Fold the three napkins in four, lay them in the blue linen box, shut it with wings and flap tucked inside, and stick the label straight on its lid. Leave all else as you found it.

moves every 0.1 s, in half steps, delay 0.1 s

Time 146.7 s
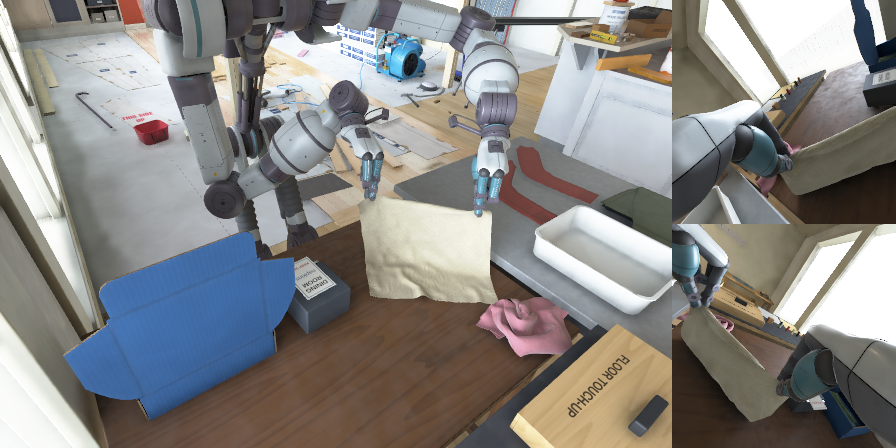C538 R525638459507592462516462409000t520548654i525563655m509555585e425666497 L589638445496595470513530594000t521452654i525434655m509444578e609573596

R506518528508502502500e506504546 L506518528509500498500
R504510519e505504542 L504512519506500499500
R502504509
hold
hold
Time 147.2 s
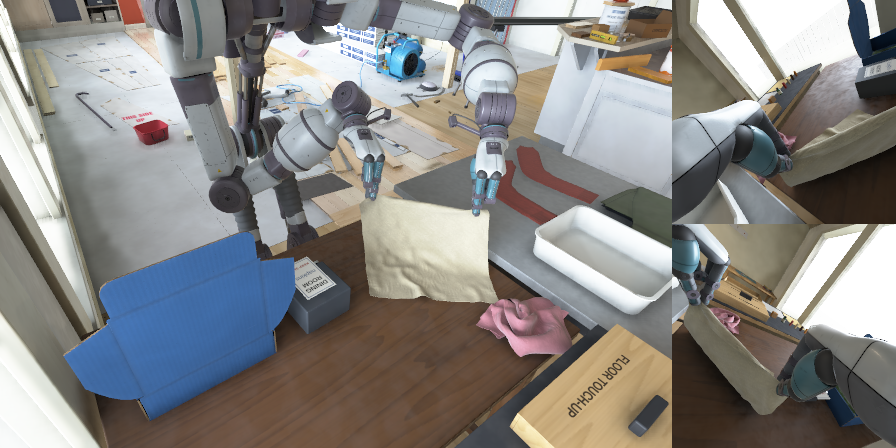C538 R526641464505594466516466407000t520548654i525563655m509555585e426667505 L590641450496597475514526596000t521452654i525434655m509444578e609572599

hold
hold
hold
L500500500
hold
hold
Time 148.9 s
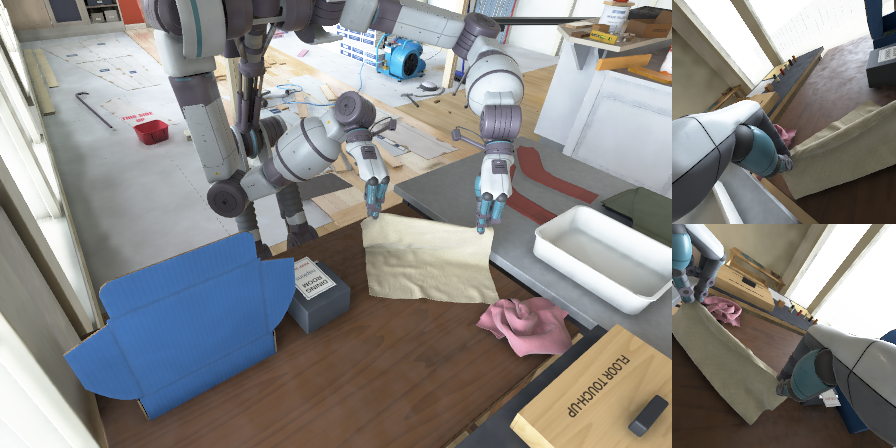C538 R527646449503598480517479404000t520548654i525563655m509555585e428666497 L592648440499599486510514598000t521452654i525434655m509444578e611576584

R505518452512500503500m500500499e507494467 L507518461511496498500
R507520450512500503500e505492460 L507518461511496498500
R506522448512500503500t502512497i501493498e507494469 L506524464511496498500
R507524450512500501500t502511497i501494498e510496482 L505524466510498500500
R509524453512502501500t502512497i501493498e512496484 L507524469510498500500
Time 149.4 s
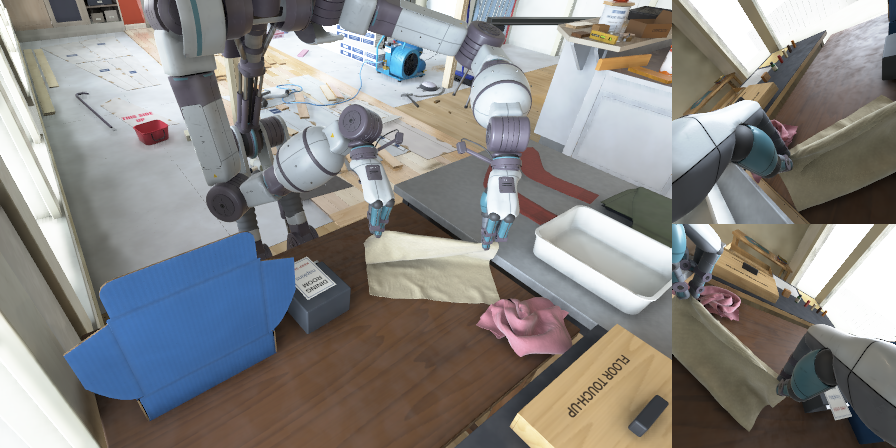C538 R528651437501600490517490402000t519548654i525564655m509555584e430665490 L593652431500600495507505600000t521452654i525434655m509444578e610579571

R508526455512502501500i502491497m500500499 L509524471511496498500
R508526457512502501500t503512497i502490497m500500498 L507524471509496498500
R507528459510502502500t503513496i502489496m500500497 L506526475509496498500
R506528462510502502500t502511497i501491497m500501497 L505526477508498500500
R505528468510500502500t502509498i501493498m500500499 L505524479508498500500
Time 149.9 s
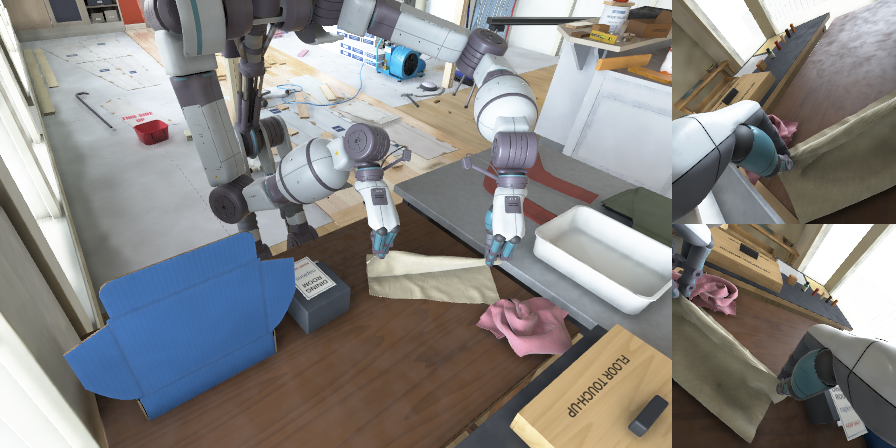C538 R530658426500600501516501401000t520549654i526565655m509555582e433663486 L595659424500600504504496600000t521452654i525434655m509444578e609581559

R502528472510500500500m500500501 L506524483508498500500
R504526474508502500500m500499503 L503524484507498497500
R501526476508502500500 L503524486507498497500
R503526478508502502500m500500502 L501526486506498499500
R502526480508502502500 L503524488506498499500
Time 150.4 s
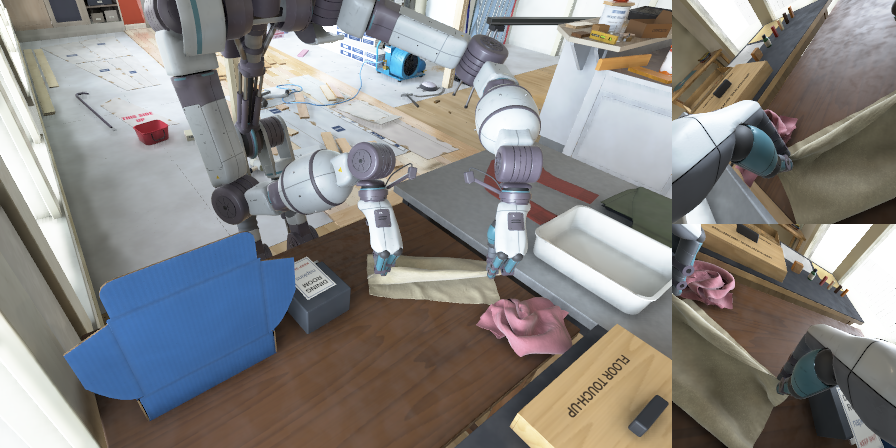C538 R531664419499600509515509402000t520550655i526566655m509555583e436662485 L596665420501599511503489599000t521452654i525434655m509444578e607584551

R503518486506502499500m500500501 L502518492
hold
L500500500500500500500
hold
L500500500
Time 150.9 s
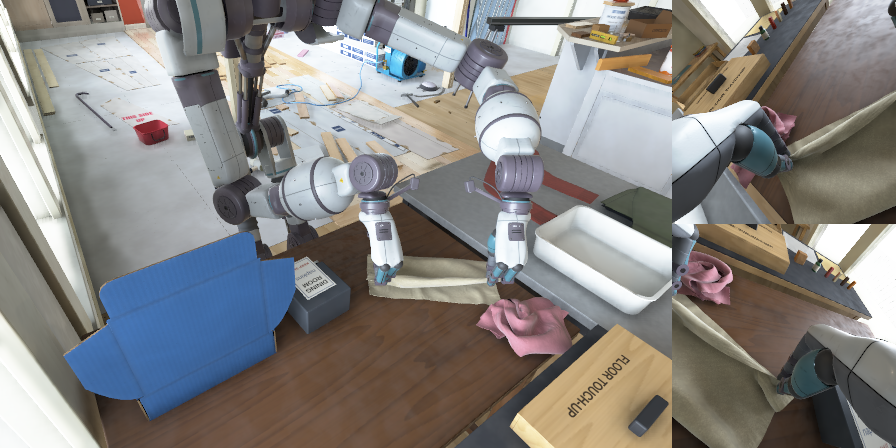C538 R531668417499599514513514402000t520550655i526566655m509555584e437662484 L596668418501599513502486599000t521452654i525434655m509444578e606585547

hold
R498502498 L500502498
R497504493 L500504498498500500500
R496508489 L499508496496500501500
R497512485500500502500 L499514496494500501500
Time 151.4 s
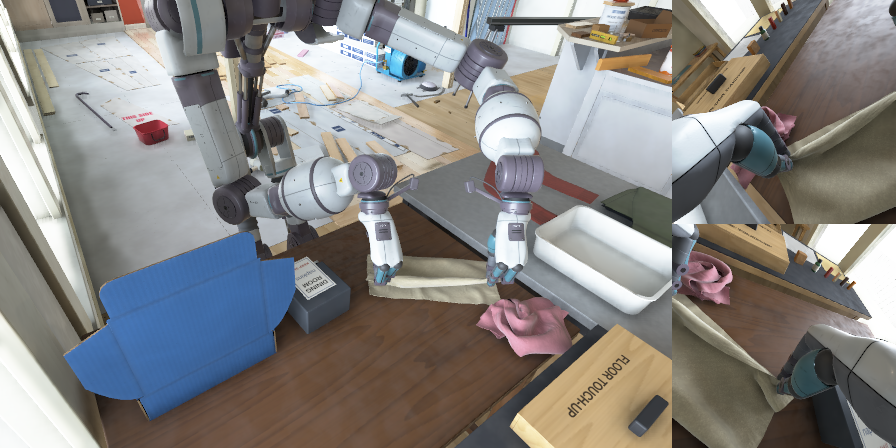C538 R531668416499599514513514402000t520550655i526566655m509555584e436662484 L596668418501599513502487599000t521452654i525434655m509444578e606586547

R497518485 L497516493492500500500
R496520483 L497520493490500500500
R495522485e485500486 L497520493489500502500
R495520485e481498477 L499520496489500502500
R497518487e477498472 L499516494490500500500
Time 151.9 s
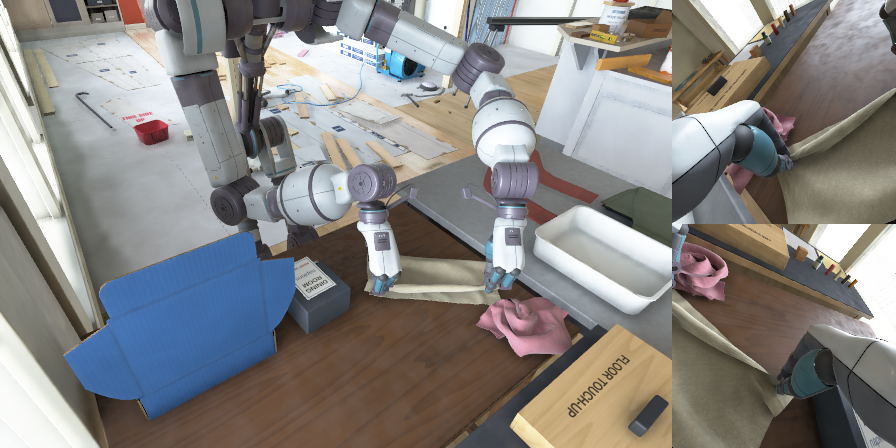C538 R530673413498599514513514402000t520550655i526566655m509555584e435662482 L596673416500600506502494600000t521452654i525434655m509444578e605589549

R498516491e479498475 L499516496492500500500
R497512493e484498480 L498512498494500501500
hold
hold
hold
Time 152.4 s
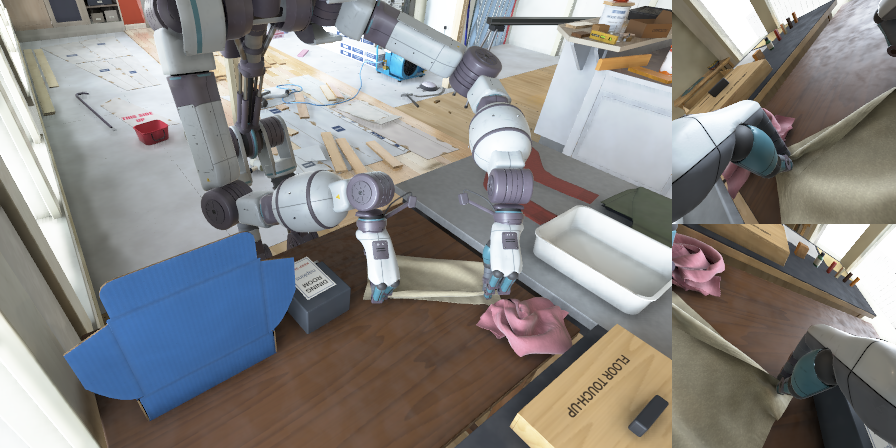C538 R529676410498599513513514402000t520550655i526566655m509555584e430661477 L595676415499600500502500600000t521452654i525434655m509444578e604592550

hold
Rt502507498i500493498m500500501 Lt501488496i502510496m500501501
Rt502500498i499500499m500500504 Lt500496498i500502499m500502506
Rt502492499i498513501m500500507 Lt500506499i498489501m500500507
Rt502489499i498516501m500500507 Lt500508499i498484501m500502510
Rt502490499i498520501m500500505 Lt500508499i497480501m500501509
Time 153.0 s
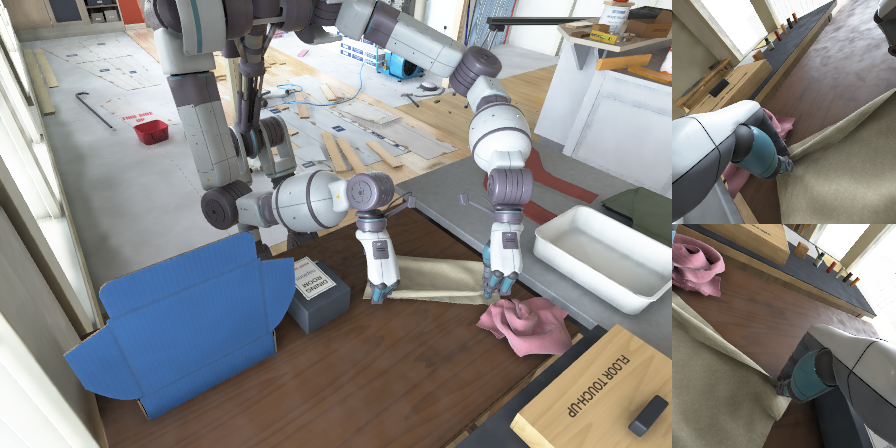C538 R529676410498599514513514402000t520546654i525565655m509555588e430661477 L595676415499600500502500600000t521455654i525435655m509445583e604592550

Rt500494500i498513499 Li499488499m500500507
Rt500498500i499505498 Lt500502500i500499499m500500503
Ri500502498 Lm500499501
Ri500500498 Li500504499
Ri500499500
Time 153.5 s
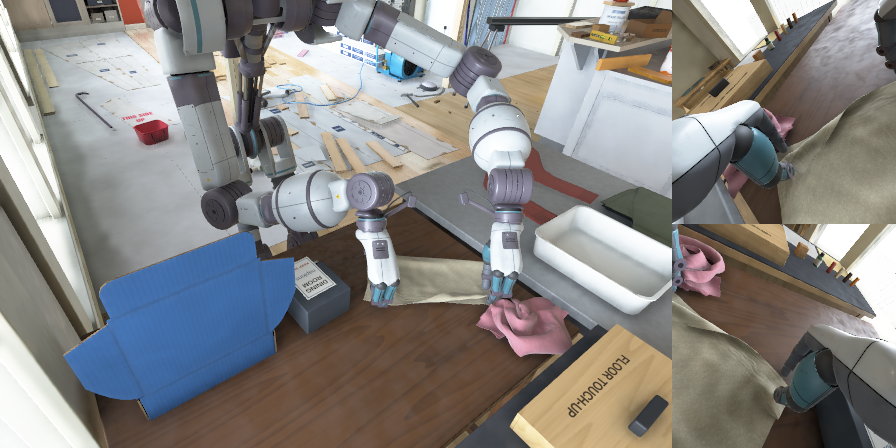C538 R529676410498599513513514402010t521537653i523581654m509555593e430661477 L595676415499600500502500600009t521462653i523420656m509446592e604592551

Ri500498501
Ri500497501
hold
hold
hold
R502490500e497496485 L500492500
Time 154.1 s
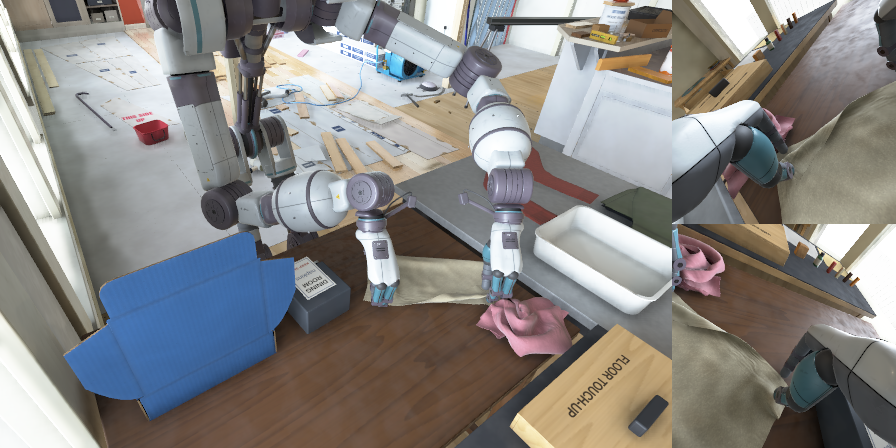C538 R529676410498599514513514402008t521538653i523578655m509555593e430661477 L595676415499600500502500600008t521462653i523422655m509445593e604592550

R502478500500498500500e494492472 L500482500
R502464498500492500500e486486452 L502472498502500498500
R505460503498486500500e478482442 L500470500504500499500
R510460510498480500500e474478433 L500472502508500500500
R515462518498476498500e476476435 L501476504508500500500
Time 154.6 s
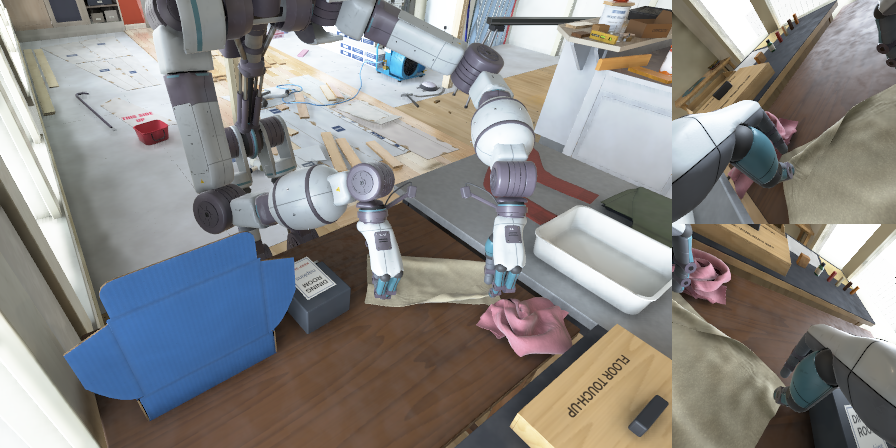C538 R530669411497599512520512403008t521538653i523578655m509555593e428659469 L596670415500600502502498600008t521462653i523422655m509445593e605589550

R516468518498476498500e481480447 L501482506508500500500
R517478516498482498500e488484462 L501488506506500499500
R510488510500490498500e495490478 L501496504
hold
R500500500
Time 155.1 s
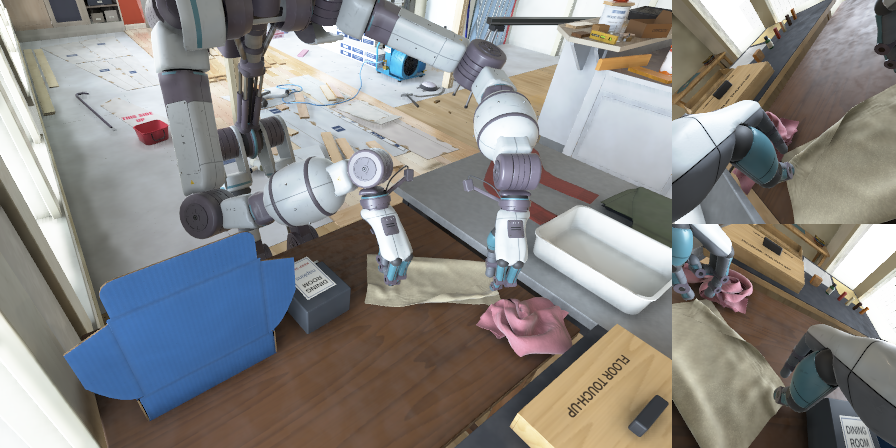C538 R533663414496599510534510407008t521538653i523578655m509555593e424654457 L596667416501600507502493600008t521462653i523422655m509445593e606586549

hold
hold
R499498504502492500500t500496500i499504500 L500490510500492502500t500503500i500496500
R496496507504486499500t500493500i499507500 L501482521497484503500t500507500i499493500
R496492509504482499500t500490500i499510500 L502476529495480505500t500510500i499490500e512486540
R495494511504480499500t500489500i499511500 L501476531495480505500t500511500i498489500
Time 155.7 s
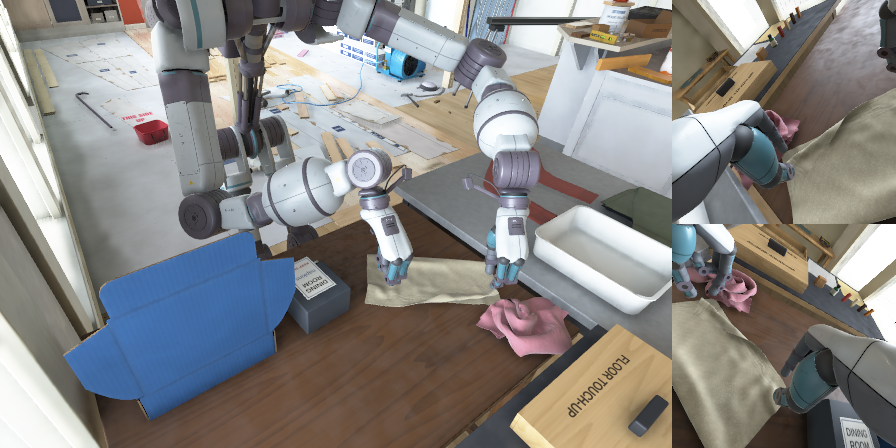C538 R533663415496599511539512408013t521534653i523581655m509555593e423654456 L596665418499600506497494600012t521465653i523419655m509445593e607586552

R499494512506478499500t500488500i499512500 L499474533497478505500t500512500i499489500
R500496510506478499500t500490500i499510500 L499476533497476505500t500511500i499490500
R500496508506476499500 L496476534495474505500
R500498508506474499500 L494478538494472507500
R502498509509472498500 L491476539494472507500t500501500
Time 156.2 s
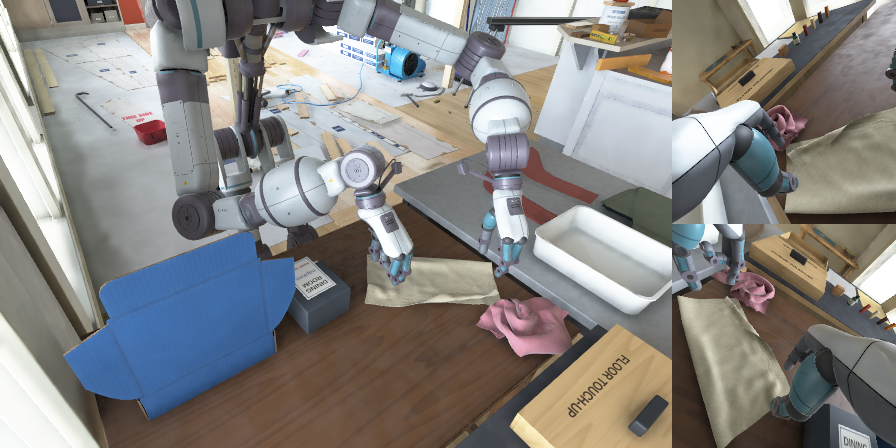C538 R533662418494599515555516418036t521519653i521597655m509555593e420653454 L596659426494600501477497597036t521481653i521403655m509445593e609584563

R502498509509472498500 L489478541494470507500
R505500507508472500500 L485484542494468507500
R507500506508472500500 L479488540494466507500
R509502504508476500500 L474494541494466507500
R510504502506480499500 L472496541495466505500e496506534
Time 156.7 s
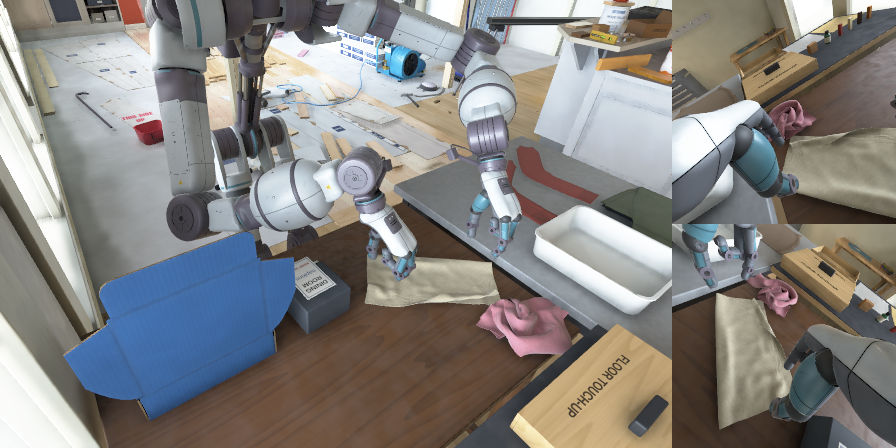C538 R534661420490598519573520435037t521518653i521598655m509555593e418651450 L592654436488599494452500588038t521482653i521402655m509445593e609584575

R512506501504484499500 L472498541495466505500e495506530
R513508499502484498500 L470498541495466505500e494508527
R515512497502484500500 L470500541495468505500e492512525
R515514495502484500500 L469498538495468505500e493512521
R518514494504486499500 L469500536495470503500
